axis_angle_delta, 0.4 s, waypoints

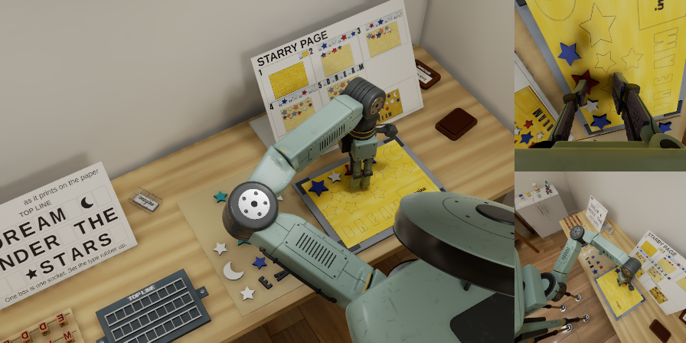R 625 -151 887, -6 2 -100, -96 27 6, 42. Base. Camera -101 448 2147, 54 -25 -80, -48 -88 -5

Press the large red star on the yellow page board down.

position: 0.0 -0.1 0.2; rotation: 0.41 0.89 -0.21 0.3
base: 0.0 0.0 0.0
